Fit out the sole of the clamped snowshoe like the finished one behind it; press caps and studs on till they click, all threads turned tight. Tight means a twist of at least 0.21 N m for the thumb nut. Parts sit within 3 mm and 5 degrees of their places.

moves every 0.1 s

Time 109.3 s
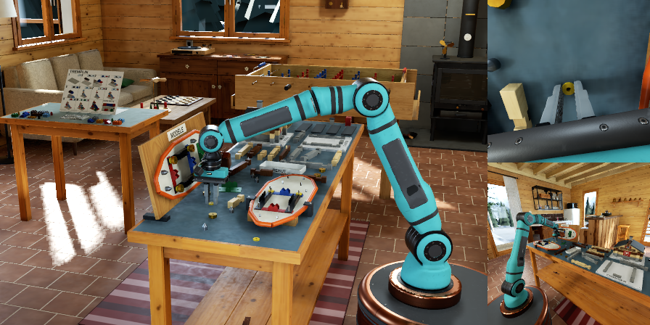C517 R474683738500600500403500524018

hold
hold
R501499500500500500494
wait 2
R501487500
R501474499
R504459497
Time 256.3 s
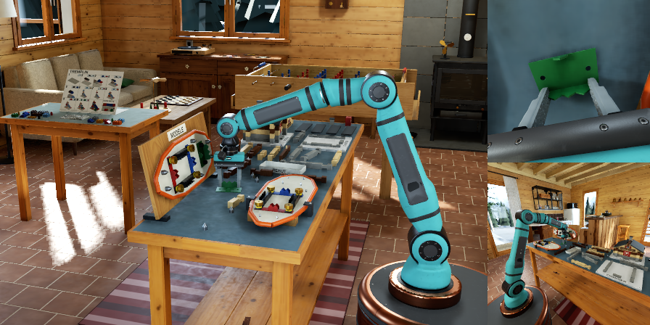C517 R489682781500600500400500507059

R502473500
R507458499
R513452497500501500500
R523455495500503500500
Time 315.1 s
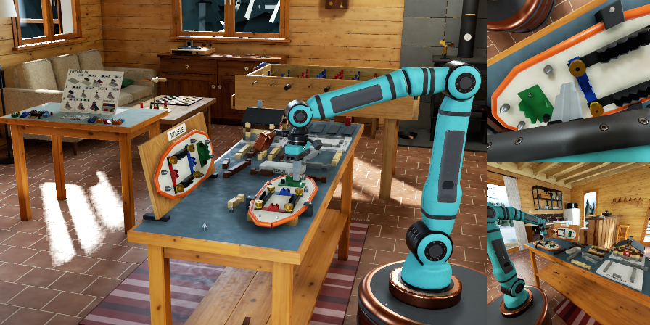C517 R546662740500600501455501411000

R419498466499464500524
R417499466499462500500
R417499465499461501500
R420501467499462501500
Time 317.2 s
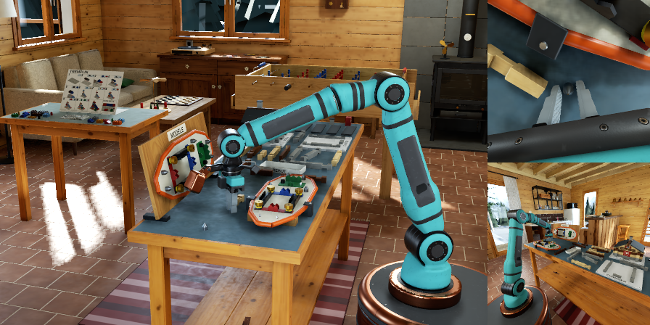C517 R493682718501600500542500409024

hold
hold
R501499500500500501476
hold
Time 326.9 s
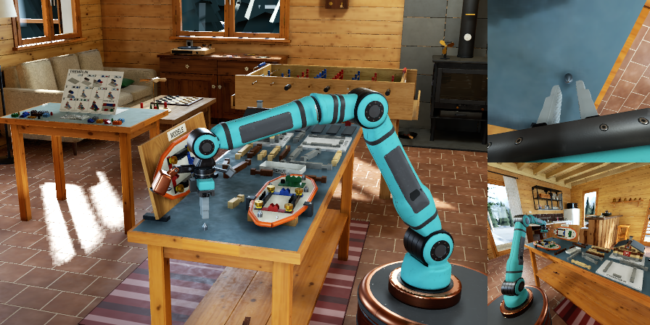C517 R472672680500600501524500403024

R501520502
R501528502
R501527502
R501518501
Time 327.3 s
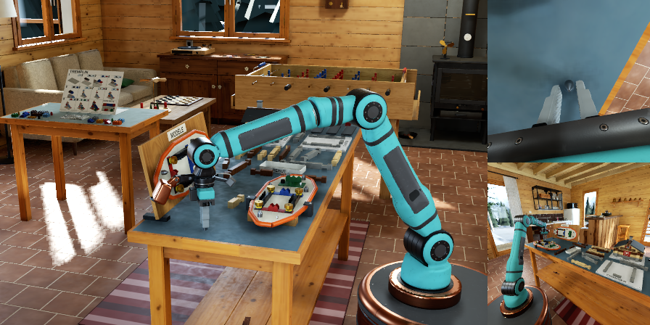C517 R473681681501600501524500403024

R501510501
hold
hold
hold
R501499501499500501476
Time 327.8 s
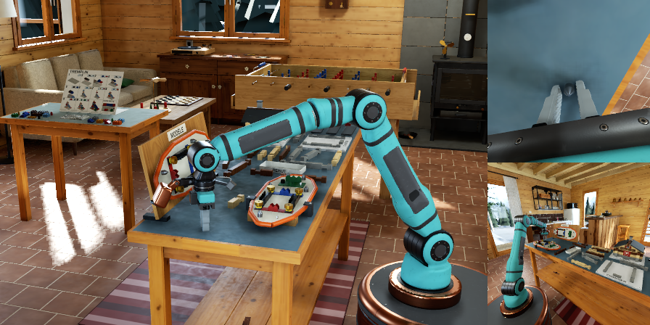C517 R473683681500600501524500403024

hold
hold
R500498500500500500500
R500498500
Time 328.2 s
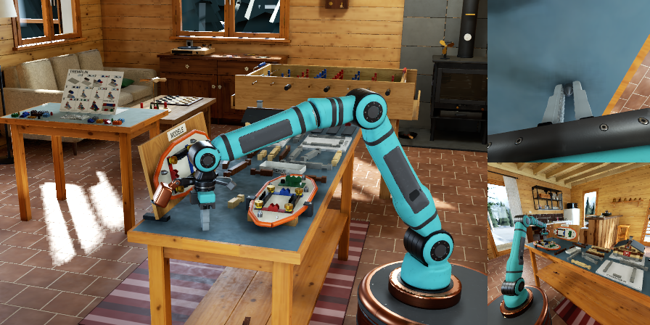C517 R473683681500600500524500403015

hold
hold
hold
R501486501
R502473501500501500500
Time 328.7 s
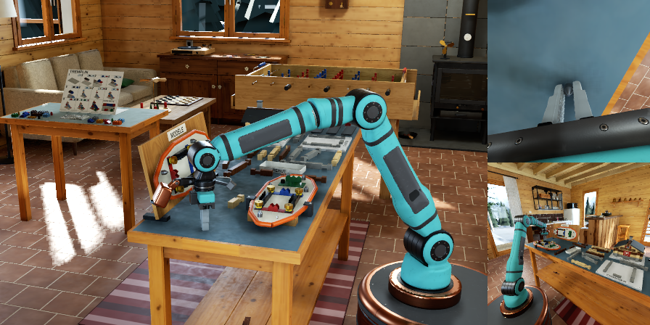C517 R472683681500600500524500403015

R506459501500506500500
R512452501500512500500
R522454501500517500500
R531461501500520500500
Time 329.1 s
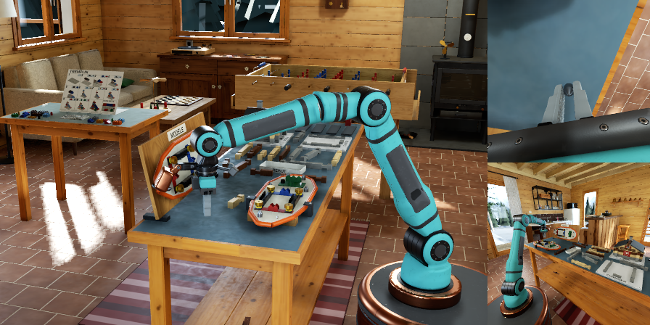C517 R474671681500600500516500401015

R543471502500522500500
R553481502500525500500
R565489502500530500500
R575494502500534500500
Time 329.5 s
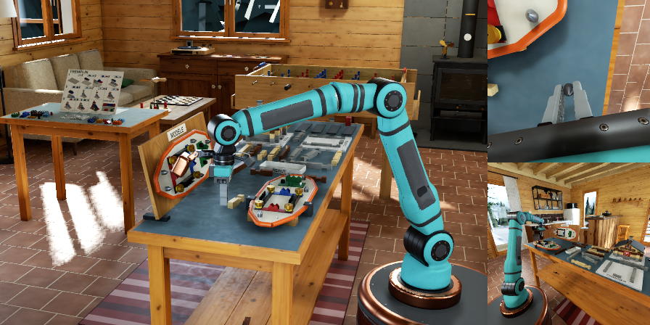C517 R491662681500600500486500401015

R580497503500536500500
R581499503500535500500
R574502502500531499500
R564504502500526499500
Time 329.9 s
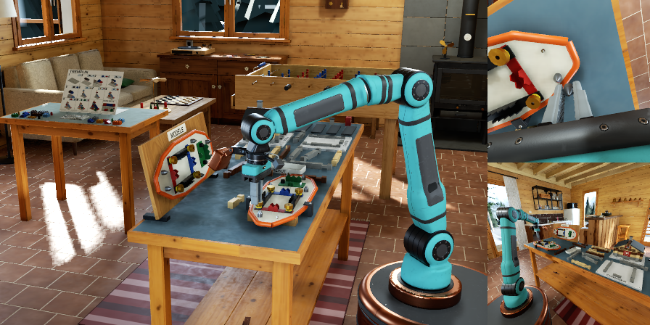C517 R516661682499600500449500414015

R548507502500519499500
R533509502500513500500
R519507501500508500500
R509504501
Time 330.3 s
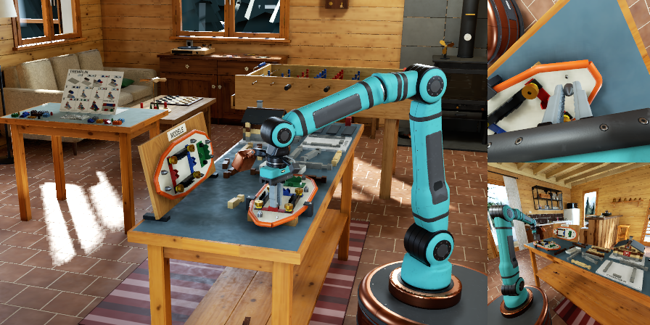C517 R528664682500600500435500424015

hold
hold
hold
R501505500
R502511500
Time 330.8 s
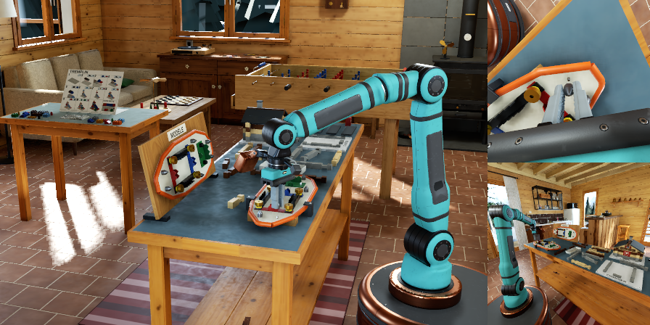C517 R529666682500600500433500425015

R502517500
R501517500
R501514501
R501510501
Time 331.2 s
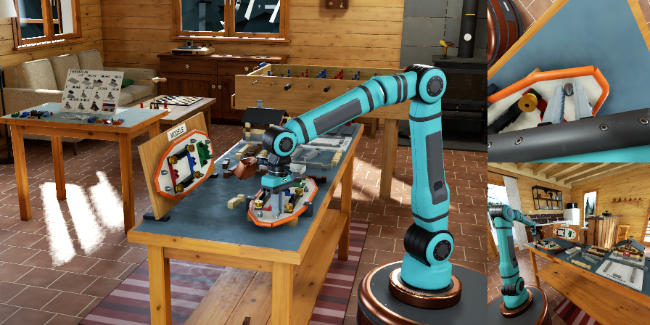C517 R529671682500600500434500425015

R501507501
R501506500
R501505500
hold
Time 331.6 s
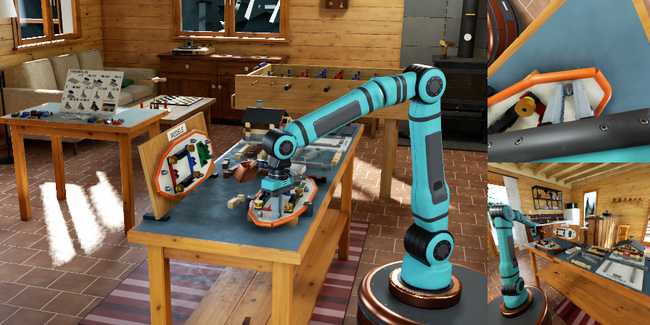C517 R529673682500600500434500425015

hold
hold
R501499501500500500510
R501499501500500500509
hold
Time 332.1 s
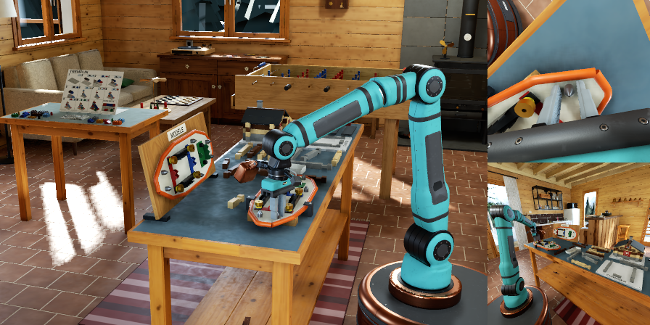C517 R530673682500600500434500425025

hold
R501493501
R500481501
R501476502
R502481504
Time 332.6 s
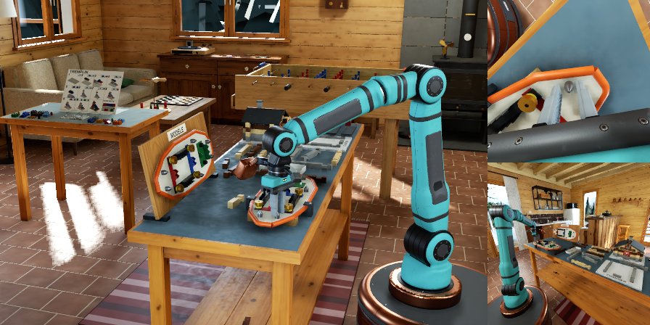C517 R529670682500600500434500425024

R504490504
hold
R502498502
hold
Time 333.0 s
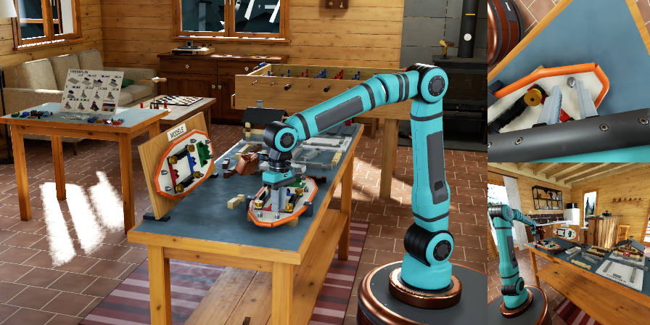C517 R530667683500600500434500425024

R501499501500500500476
hold
hold
hold
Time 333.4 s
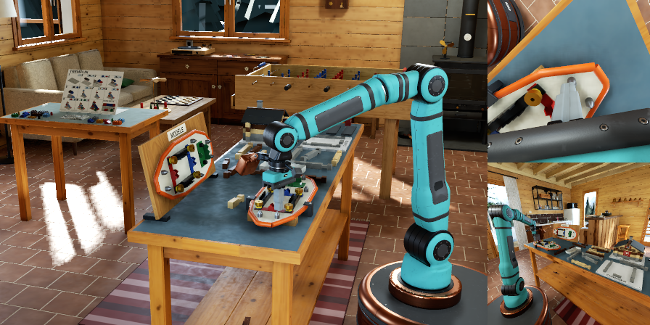C517 R530667683500600500434500425000

R501500501
R501502501
R501505501
R500508501
R500510501
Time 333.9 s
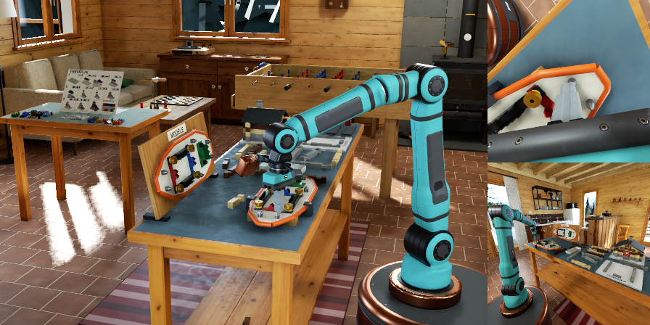C517 R530669683500600500434500425000

R500512501
R500514500
R500514500500500499500
R500513501
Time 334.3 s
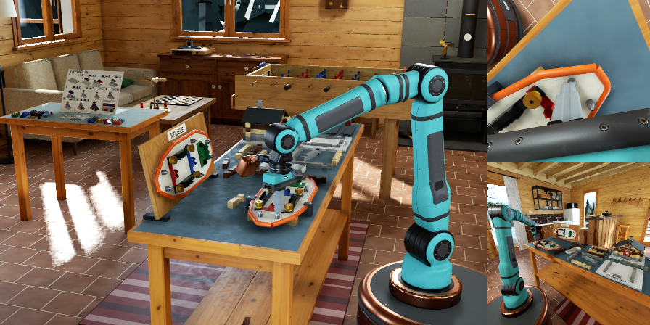C517 R530669683499600500434499425000

hold
hold
R500506501
R500498501
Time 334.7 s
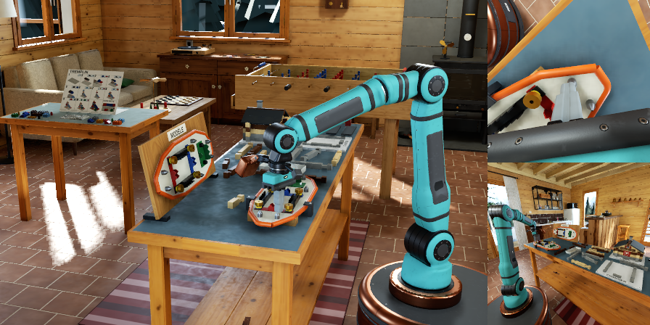C517 R530669683500600499434499425000

R500488501
R500479503
R500472513
R499471527
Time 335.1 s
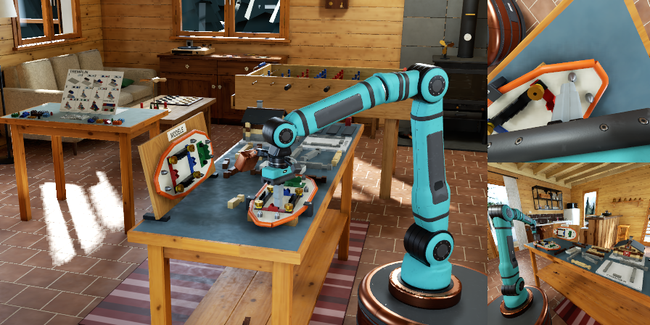C517 R530665684500600500434500425000

R495473547500499501500
R493475565500498500500
R491476578500498500500
R491476584500498500524
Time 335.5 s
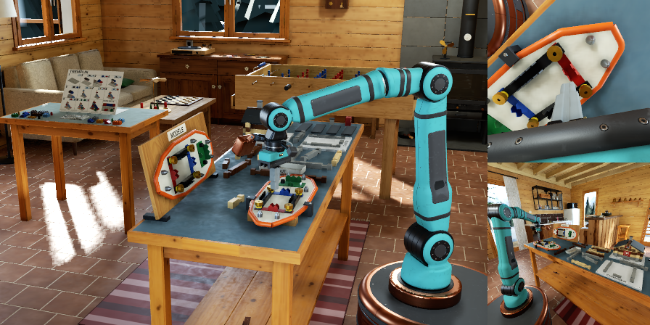C517 R527656705500600500435500424000

R490476587500498500500
R490476587501498500500
R490475588501498500500
R490475588501497501500
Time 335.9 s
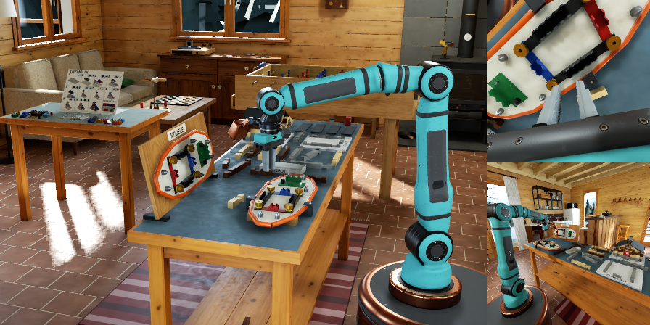C517 R524648732500600499437500423024

R491476588
R490476588501497500500
R490476587501498500500
R490476587501497500500
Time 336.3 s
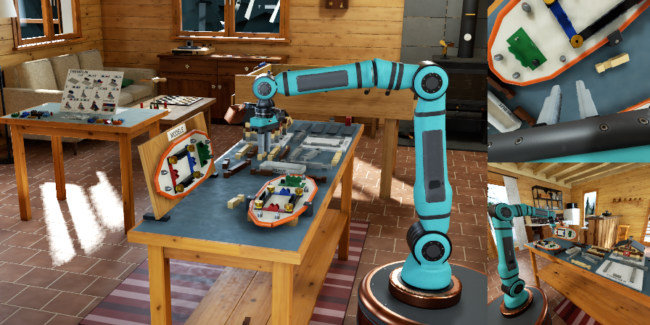C517 R520641760500600499439499421024

R490476588
R490476588501497500500
R490476588
R490476587501497500500
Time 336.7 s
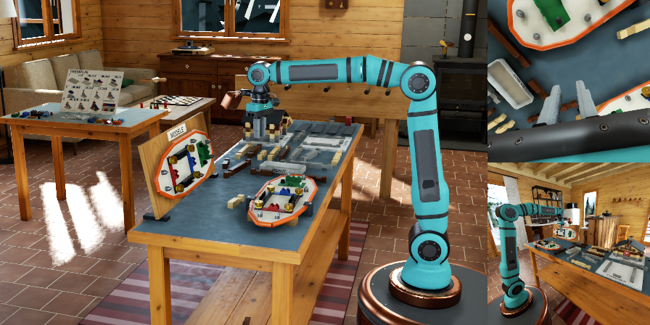C517 R516633788500600499441499419024

R490476587
R490476587501497500500
R490476587
R490476587501497500500
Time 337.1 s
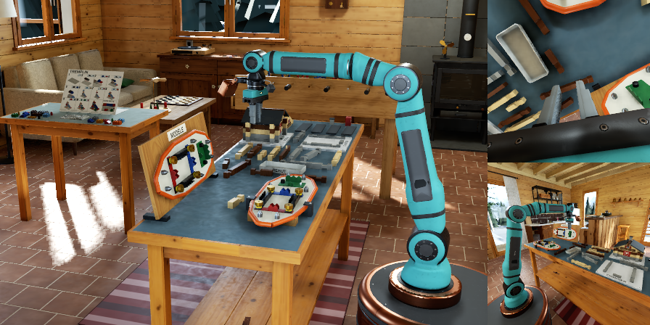C517 R513627812500600499443499418024

R490476587
R490476586501497500500
R490476586
R490477584501498500500
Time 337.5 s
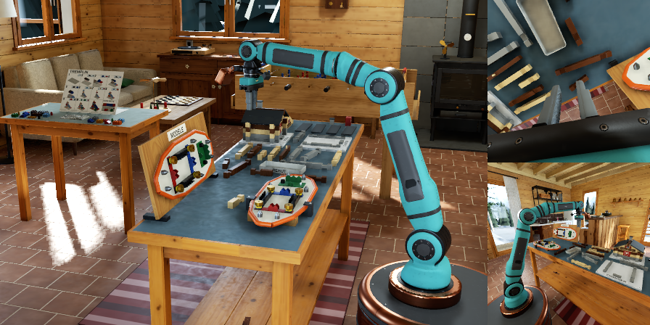C517 R509618844500600499446499416024

R491479577501498500500
R493481568
R494485553
R496488539
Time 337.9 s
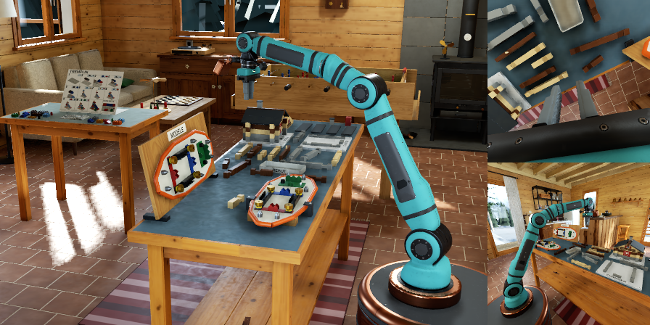C517 R507613864500600500447500415024

R498493522
hold
hold
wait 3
R501498498
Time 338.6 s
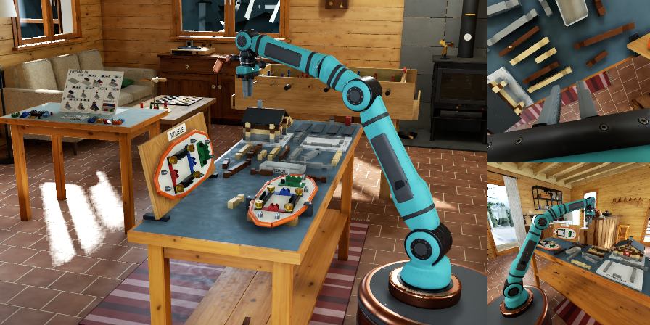C517 R506612869500600500447500415024

R501498497
hold
R501498498
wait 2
B500499500
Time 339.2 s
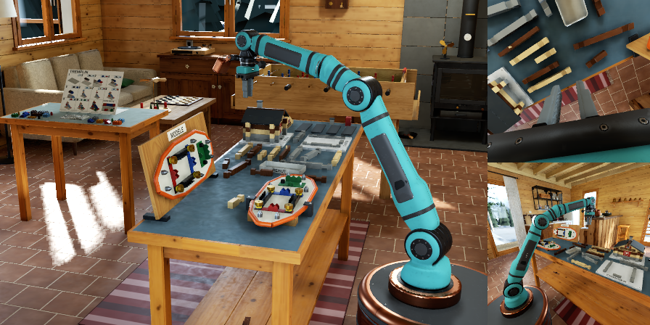C517 R506612869500600500447500415024

B498494500
B494487500
B490479500
B487472500
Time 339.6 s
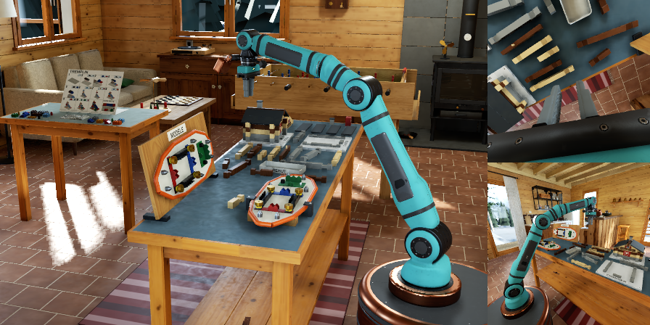C517 R507612874500600500447500415024

B485465501
B482458501
B479452501
B476447500
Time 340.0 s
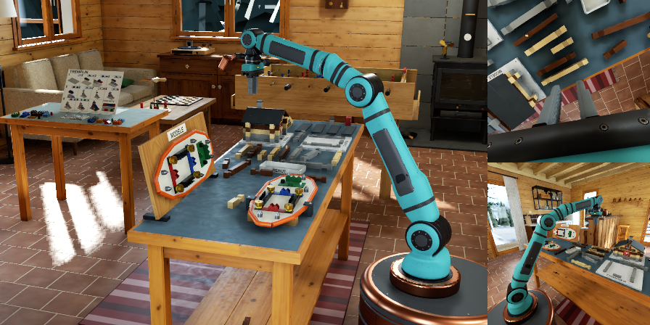C517 R512612890500600500447500415024

B474443500
B473438500
B472435501
B471432501
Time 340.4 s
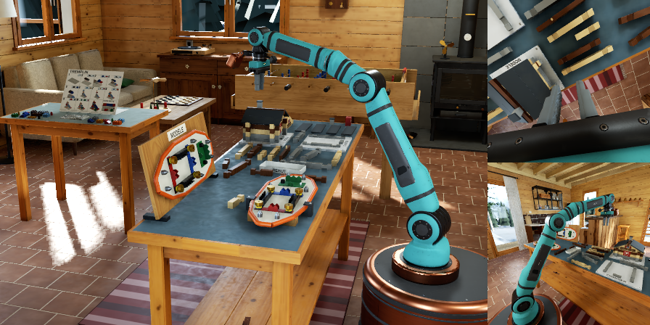C517 R519612916500600500447500415024

B469431501
B469430501
B469431501
B470432500
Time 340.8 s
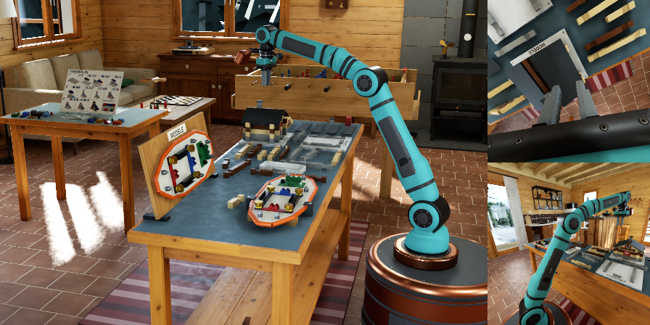C517 R528612945500600500447500415024

B471433500
B472435500
B473439501
B475444501
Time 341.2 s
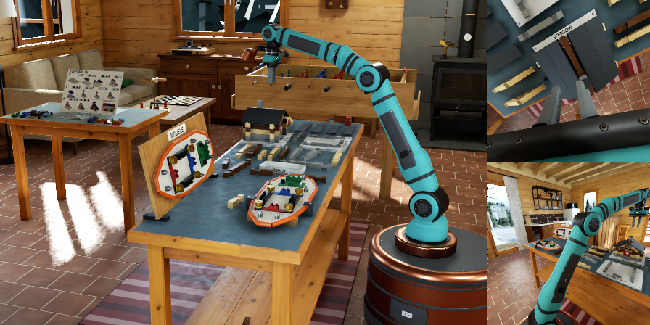C517 R536612973500600500448500415024

B477449501
B480454500
B482460500
B485466500
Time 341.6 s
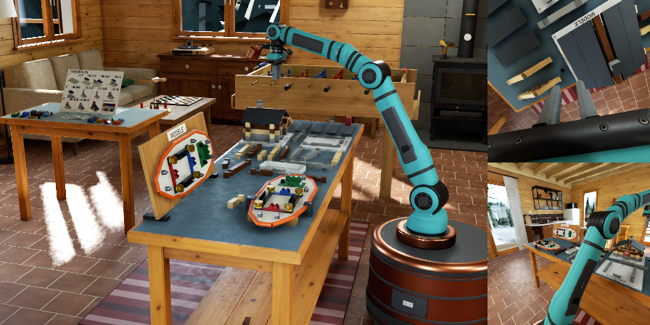C517 R541612991500600500448500415024

B488474500
B492481500
B495489500
hold
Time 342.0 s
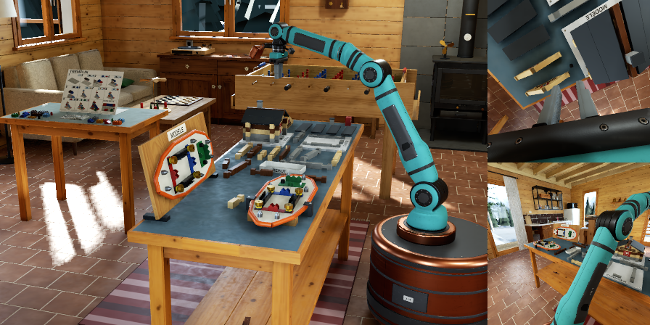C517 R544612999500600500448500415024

hold
hold
hold
R498511503499503499500
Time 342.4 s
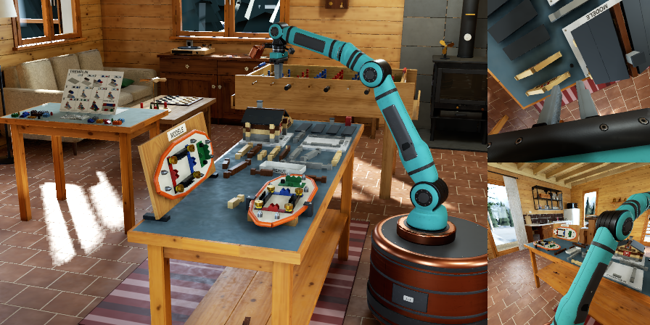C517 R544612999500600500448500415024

R495525506498507498500
R489546511496513495500
R485562515495518493500
R482573517493523492500
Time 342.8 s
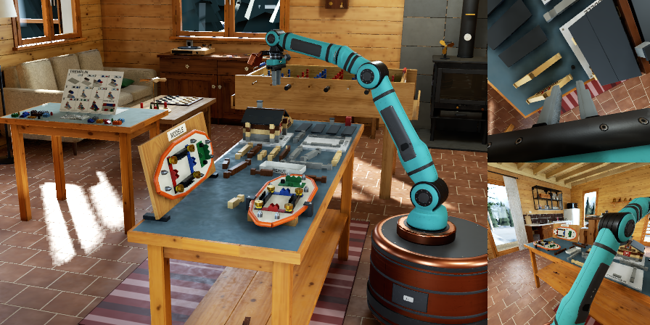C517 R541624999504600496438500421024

R481578518492525492500
R482580516491526492500
R484580514491526493500
R488574508492523494500
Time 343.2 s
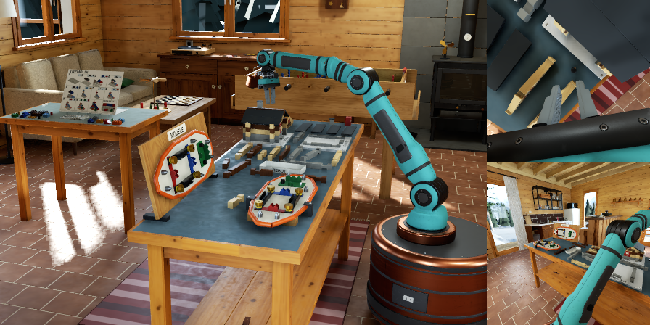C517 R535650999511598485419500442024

R492565503493520496500
R497550497494514497500
R500536495496510499500
R501521496
